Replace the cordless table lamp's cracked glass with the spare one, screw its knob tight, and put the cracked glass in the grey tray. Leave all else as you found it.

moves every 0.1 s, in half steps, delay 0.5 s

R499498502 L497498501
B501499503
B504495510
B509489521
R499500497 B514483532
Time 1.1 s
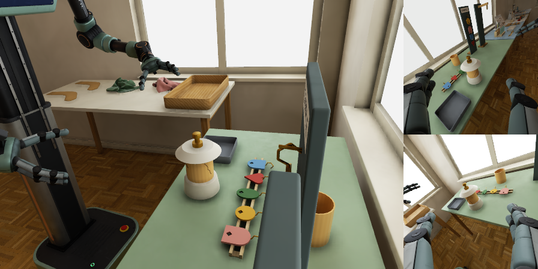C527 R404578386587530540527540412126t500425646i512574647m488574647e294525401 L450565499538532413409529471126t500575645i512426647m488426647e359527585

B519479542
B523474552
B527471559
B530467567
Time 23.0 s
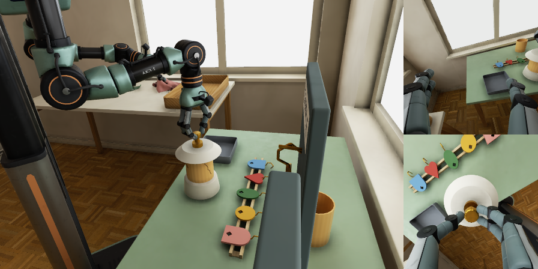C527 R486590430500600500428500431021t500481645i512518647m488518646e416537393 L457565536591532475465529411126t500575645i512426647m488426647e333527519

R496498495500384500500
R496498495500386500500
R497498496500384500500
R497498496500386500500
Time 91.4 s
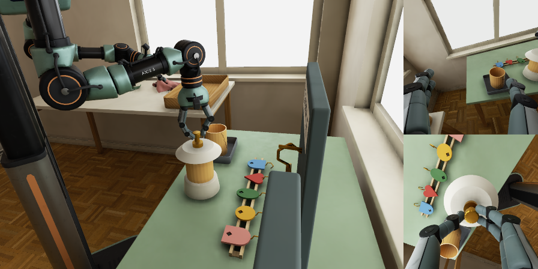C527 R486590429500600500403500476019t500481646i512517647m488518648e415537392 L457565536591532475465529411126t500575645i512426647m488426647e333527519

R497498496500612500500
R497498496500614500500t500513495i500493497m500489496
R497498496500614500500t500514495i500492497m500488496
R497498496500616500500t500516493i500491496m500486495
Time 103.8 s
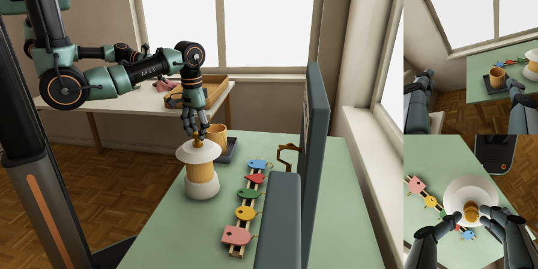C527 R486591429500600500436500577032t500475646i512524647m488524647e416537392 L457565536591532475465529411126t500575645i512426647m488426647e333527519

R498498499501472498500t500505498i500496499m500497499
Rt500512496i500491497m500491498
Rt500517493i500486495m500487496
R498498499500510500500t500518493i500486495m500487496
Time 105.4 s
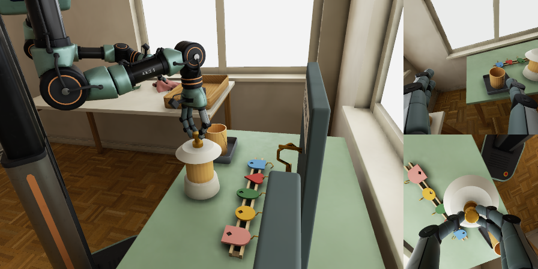C527 R486591429500600500437500578017t500483645i512517647m488516647e416537392 L457565536591532475465529411126t500575645i512426647m488426647e333527519

R497498501502614501500
R497498501500614500500
R497498501500616500500
R497498501500616500500
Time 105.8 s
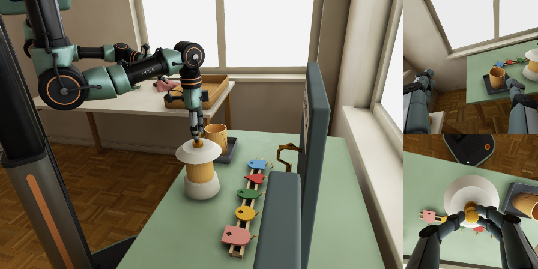C527 R485591429501600500517500599017t500483645i512517647m488516647e415537392 L457565536591532475465529411126t500575645i512426647m488426647e333527519

R498498499500616500500
R500498500500616500500
R500498500500616500500
R500498500500614500500
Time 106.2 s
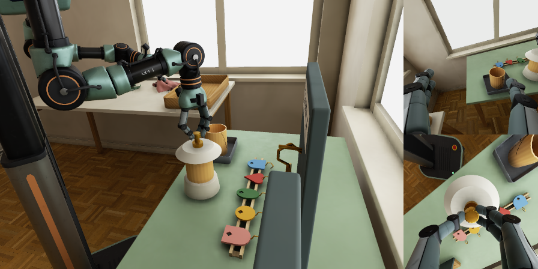C527 R485591429500600500584500555017t500483645i512517647m488516647e415537392 L457565536591532475465529411126t500575645i512426647m488426647e333527519

R500498500500616500500
R500496500500614500500
R501496498501614498500
R501498498501616498500
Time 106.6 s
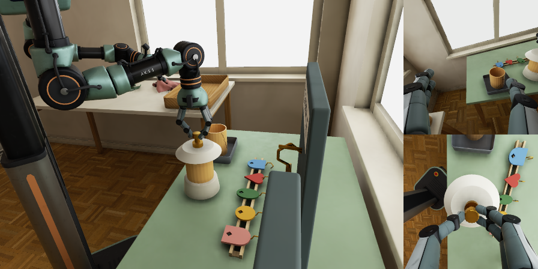C527 R485591429500600500597500474017t500483645i512517647m488516647e415537393 L457565536591532475465529411126t500575645i512426647m488426647e333527519

R501496498500616500500
R501496498500614500500
R499498497500616500500
R499496497500608500500t500512495i500490496m500491496
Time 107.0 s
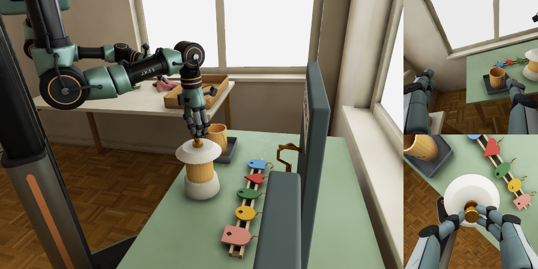C527 R485591430500600500546500411017t500483645i512517647m488517647e415537393 L457565536591532475465529411126t500575645i512426647m488426647e333527519

R499496497500568500500t500504499i500497499m500497499
Rt500499500i500501500m500501500
R497498496t500498500i500502500m500502500
R497500496500490500500t500497500i500503500m500503500
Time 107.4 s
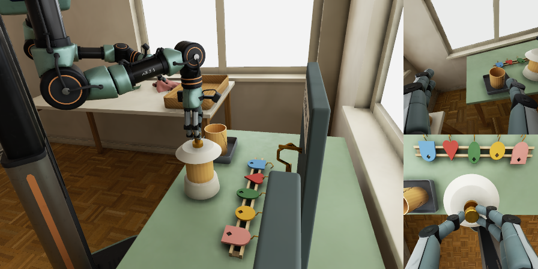C527 R486591430500600500465500406017t500483645i512517647m488517647e415537393 L457565536591532475465529411126t500575645i512426647m488426647e333527519

R497500496500452500500t500496500i500504500m500504500
R496500498500410500500t500495500i500505500m500505500
R496498498500390500500
R496498498500388500500t500498500
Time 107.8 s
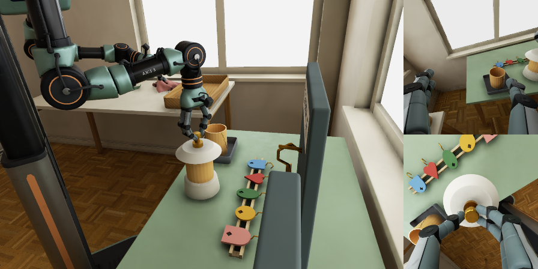C527 R486591430500600500424500435019t500481646i512518647m488518647e416537393 L457565536591532475465529411126t500575645i512426647m488426647e333527519

R496498498500386500500
R496500498500384500500
R496500498500384500500
R496500498502386501500
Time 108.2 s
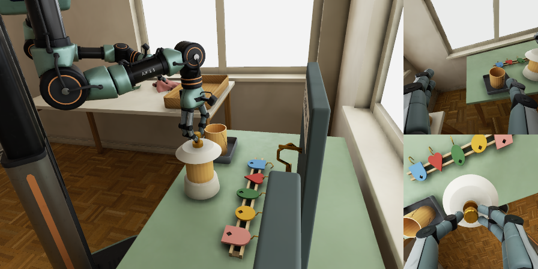C527 R486591429500600500449500414027t500477646i512521647m488521647e415537393 L457565536591532475465529411126t500575645i512426647m488426647e333527519

R497498496502386501500
R498498495500386500500
R497498496500386500500
R498498499500388500500
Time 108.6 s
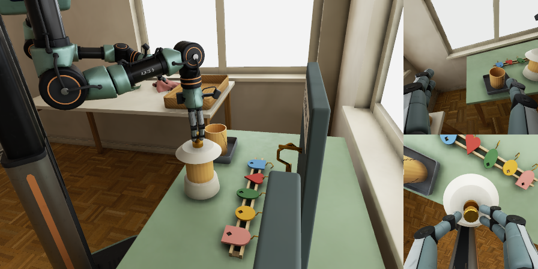C527 R485591429500600500529500404032t500475646i512524647m488524647e415537393 L457565536591532475465529411126t500575645i512426647m488426647e333527519

R499498497500388500500
R499498497500386500500
R499500497500384500500
R499500497500384500500
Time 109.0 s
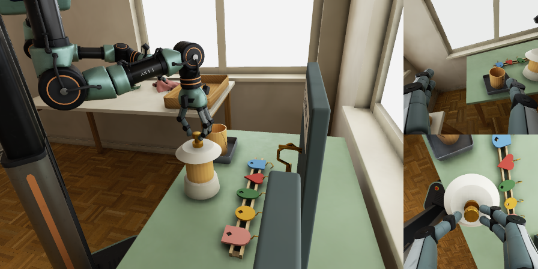C527 R485591429500600500590500457032t500475646i512524647m488524647e415537392 L457565536591532475465529411126t500575645i512426647m488426647e333527519

R500500496500384500500
R500498496500388500500
R499498497500386500500
R500498500500386500500
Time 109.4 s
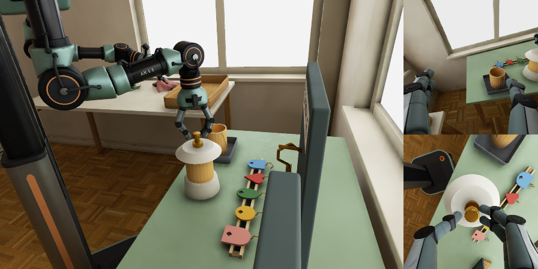C527 R485591429500600500593500536032t500475646i512524647m488524647e415537392 L457565536591532475465529411126t500575645i512426647m488426647e333527519

R500498500500384500500
R501498498500386500500
R501498498500384500500
R500500500500386500500t500505500i500495500m500495500
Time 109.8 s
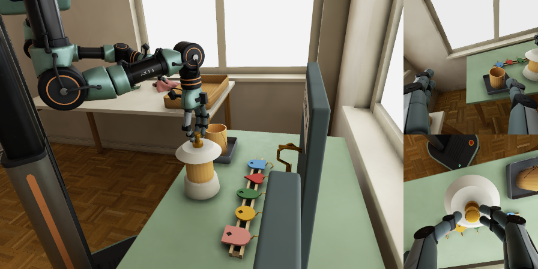C527 R485591429500600500536500593032t500475646i512524647m488524647e415537392 L457565536591532475465529411126t500575645i512426647m488426647e333527519

R498500499500388500500t500512500i500488500m500488500
R498498499500394500500t500505498i500496499m500496499
R498498499500432500500t500503500i500497500m500497500
R498498499500474500500t500505498i500497499m500496499
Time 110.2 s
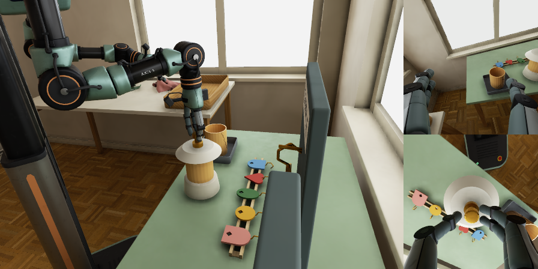C527 R485591429500600500456500590032t500475646i512524647m488524647e415537392 L457565536591532475465529411126t500575645i512426647m488426647e333527519

Rt500512497i500492498m500491498
Rt500517494i500487496m500487496
R498498499500508500500t500522491i500485494m500484494
R498498499500540500500t500526487i500481492m500480491
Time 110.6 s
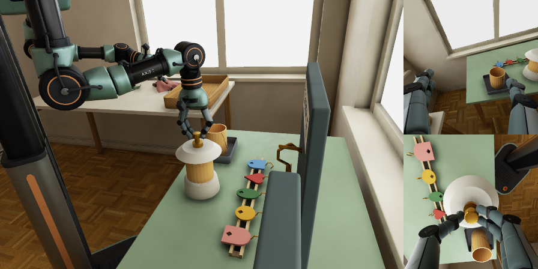C527 R486591429500600500404500529020t500481646i512517647m488518647e415537392 L457565536591532475465529411126t500575645i512426647m488426647e333527519

R497498496500576500500t500526487m500479491
R497498496501594498500t500526487i500481492
R496498498501598498500
R496498498500600500500
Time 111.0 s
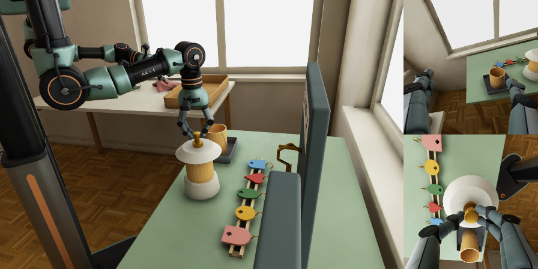C527 R486591429500600500402500518017t500482646i512516647m488517647e415537392 L457565536591532475465529411126t500575645i512426647m488426647e333527519

R497498496502598501500
R497498496500600500500
R497498496500598500500
R498498499500598500500
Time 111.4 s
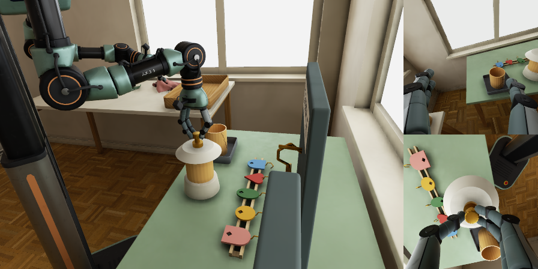C527 R486591429500600500420500560016t500483645i512515646m488517647e415537392 L457565536591532475465529411126t500575645i512426647m488426647e333527519

R499498497500598500500
R499498497500598500500
R499498497500598500500
R499498497500602500500
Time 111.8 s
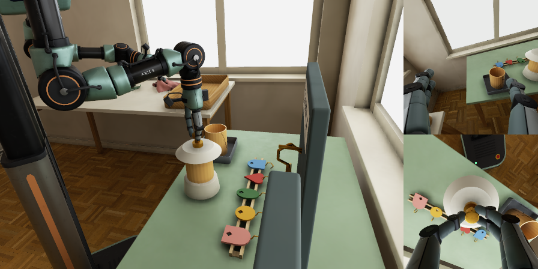C527 R485591429500600500480500598016t500483645i512515646m488517647e415537392 L457565536591532475465529411126t500575645i512426647m488426647e333527519

R499496497500598500500
R497496496500582500500
R497498496500568500500
R497498496500558500500
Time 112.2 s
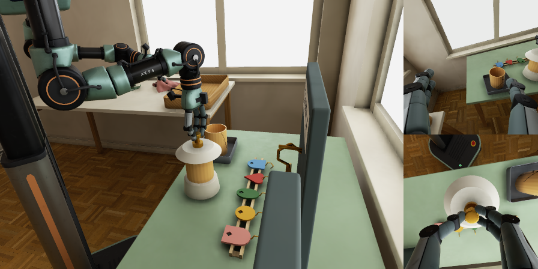C527 R485591429500600500548500588016t500483645i512515646m488517647e415537392 L457565536591532475465529411126t500575645i512426647m488426647e333527519

R497496496500556500500
R498496495500556500500
R498498495500558500500
R497496496500556500500
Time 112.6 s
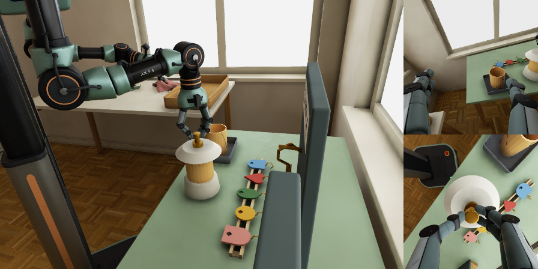C527 R485591429500600500593500538016t500483645i512515646m488517647e415537392 L457565536591532475465529411126t500575645i512426647m488426647e333527519

R497496496500556500500
R498498495500556500500
R498496495500554500500
R497496496499542502500
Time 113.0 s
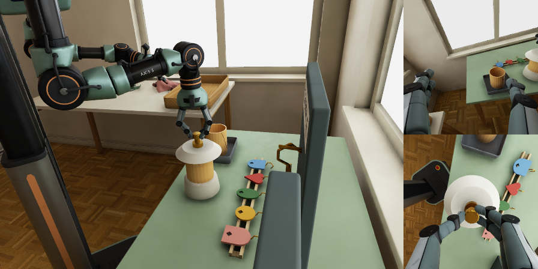C527 R485591430500600500600500497016t500483646i512515646m488517647e415537392 L457565536591532475465529411126t500575645i512426647m488426647e333527519

R497496496499528502500
R498496495500520500500
R499498497500500500500
hold
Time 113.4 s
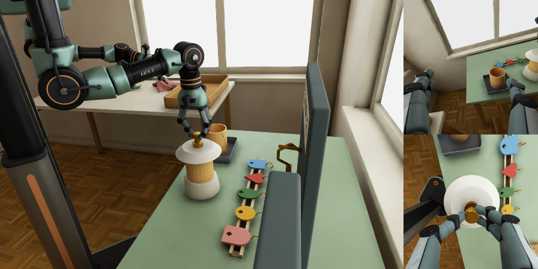C527 R485592430500600501590500457016t500483646i512515646m488517647e414537392 L457565536591532475465529411126t500575645i512426647m488426647e333527519

R497498496500494500500
hold
hold
R497498496500514500500
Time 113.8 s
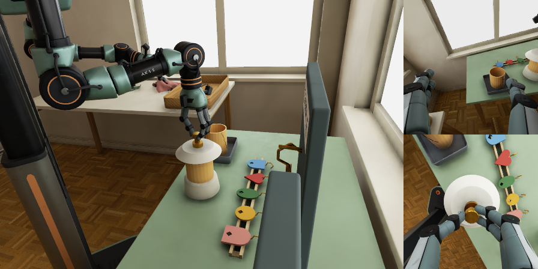C527 R485592430500600500577500437016t500483646i512515646m488517647e415537393 L457565536591532475465529411126t500575645i512426647m488426647e333527519

R499498497500530500500
R499498497500538500500
R499498497500538500500
R499498497500538500500
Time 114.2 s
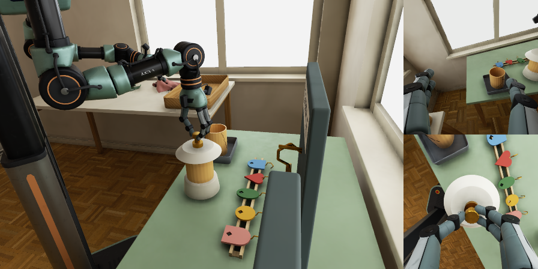C527 R485592430500600500580500440016t500483646i512515646m488517647e415537393 L457565536591532475465529411126t500575645i512426647m488426647e333527519

R497498496500536500500
R497498496500524500500
Ri500480491
hold
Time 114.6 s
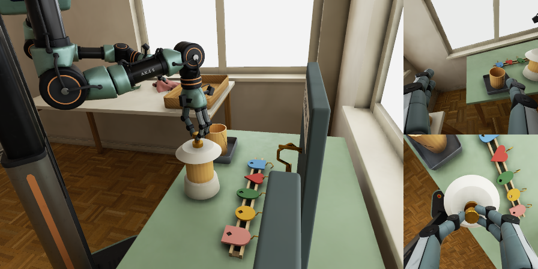C527 R485592430500600500568500427016t500483646i512515646m488517647e415537393 L457565536591532475465529411126t500575645i512426647m488426647e333527519

hold
R496498498502516501500
R496498498502532501500
R496498498500540500500
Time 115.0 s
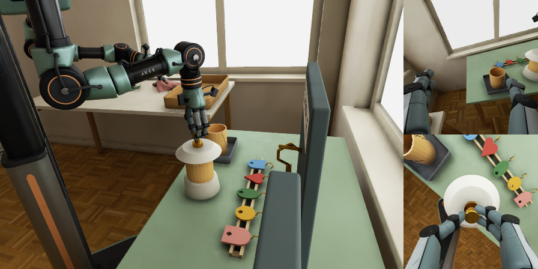C527 R485592430500600500549500413016t500483646i512515646m488517647e415537393 L457565536591532475465529411126t500575645i512426647m488426647e333527519

R496498498500540500500
R496498498500540500500
R496498498500536500500
R496498498500524500500
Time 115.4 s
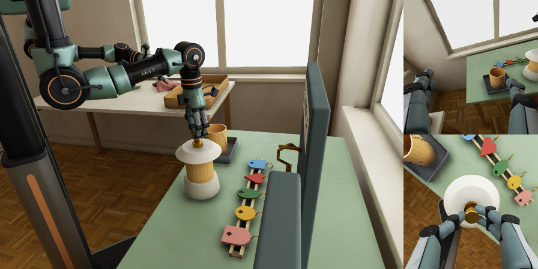C527 R486592430500600500545500411016t500483645i512515646m488517647e415537393 L457565536591532475465529411126t500575645i512426647m488426647e333527519

hold
hold
R496498498502502501500t500519492i500486494m500483494
R496498498502504501500t500507497i500495498m500494498
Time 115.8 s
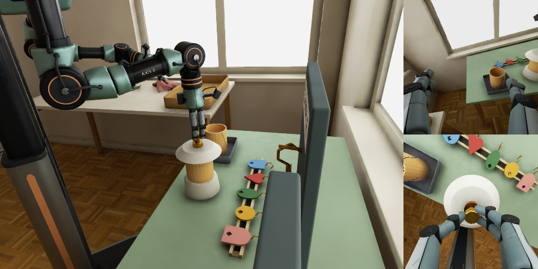C527 R486592430500600500519500402016t500483646i512515646m488517647e415537393 L457565536591532475465529411126t500575645i512426647m488426647e333527519

R496498498500502500500t500499500i500501500m500501500
Rt500498500i500502500m500502500
Rt500497500i500504500m500503500
R496496500t500496500i500504500m500504500
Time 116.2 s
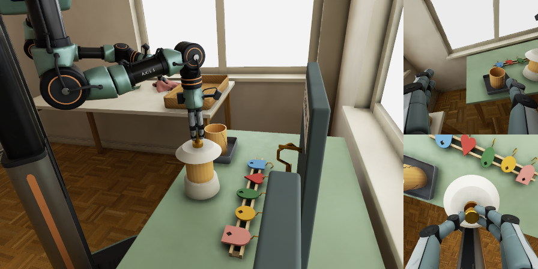C527 R486592430500600500509500400016t500483646i512514646m488517647e415537393 L457565536591532475465529411126t500575645i512426647m488426647e333527519

R496480498t500488500i500514500m500511500
R497462496t500497500i500507500m500503500
R491446486506498492500t500491500i500512500m500509500
R484444474512498481500t500487500i500514500m500514500
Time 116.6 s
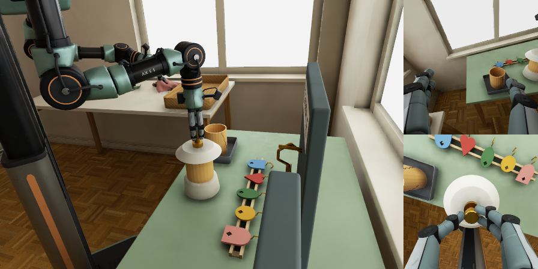C527 R486591430500600500508500400020t500481646i512516646m488519647e415537393 L457565536591532475465529411126t500575645i512426647m488426647e333527519

R475456460516500474500t500478499i500521500m500522499
R472472454517502471500t500477499i500522500m500523499
R471482451518500469500
R472482454516500468500t500492500
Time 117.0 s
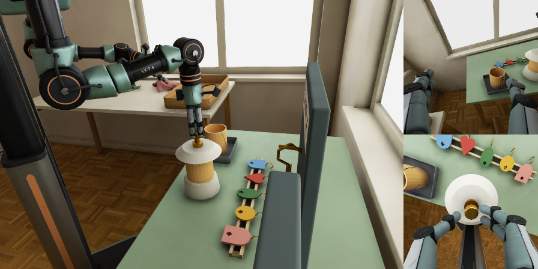C527 R485588430500600500508500400036t500472646i512526647m488526647e415537393 L457565536591532475465529411126t500575645i512426647m488426647e333527519

R475482458518500469500m500503500
R476484463516500472500
R481490472513500480500
R487492482509500487500
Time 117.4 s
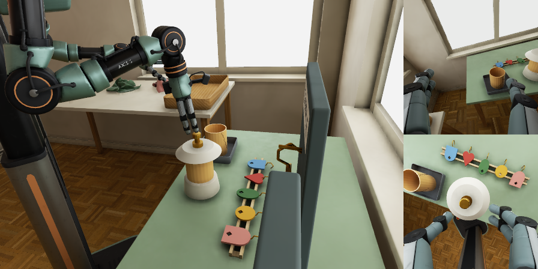C527 R482579423517598510509509401073t500454646i512544647m488545647e404534378 L457565536591532475465529411126t500575645i512426647m488426647e333527519

R493494492505500491500
R499498497
hold
hold
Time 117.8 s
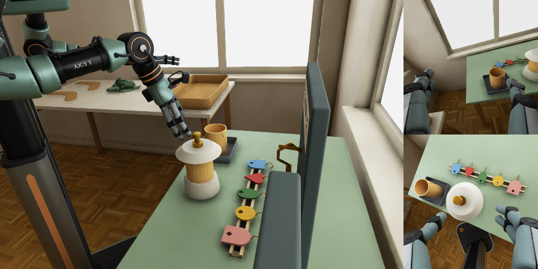C527 R477575414537590522512519402090t500446646i512553647m488553647e393520352 L456565536591532475465529411126t500575645i512426647m488426647e333527519

hold
hold
hold
hold
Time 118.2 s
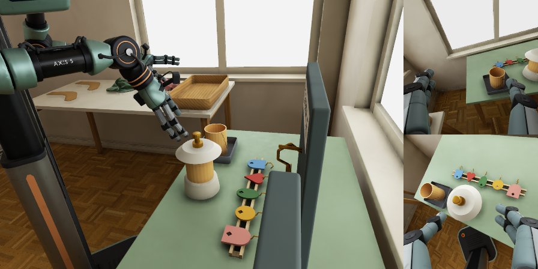C527 R475574412543586526513522403090t500446646i512553647m488553647e391513345 L457565536591532475465529411126t500575645i512426647m488426647e333527519

hold
hold
hold
hold
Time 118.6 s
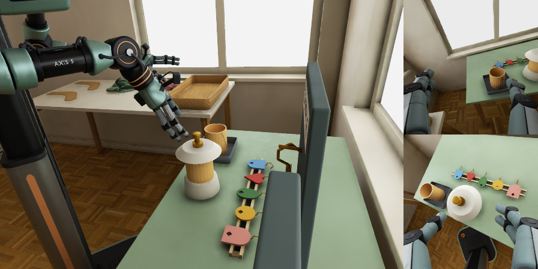C527 R475574412543586525513522403090t500446646i512553647m488553647e391514345 L457565536591532475465529411126t500575645i512426647m488426647e333527519

hold
hold
hold
hold
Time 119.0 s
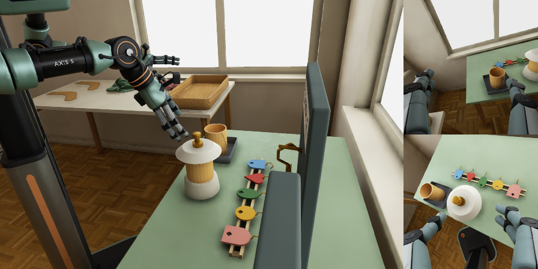C527 R475574412543586525513522403090t500446646i512553647m488553647e391514345 L457565536591532475465529411126t500575645i512426647m488426647e333527519

done
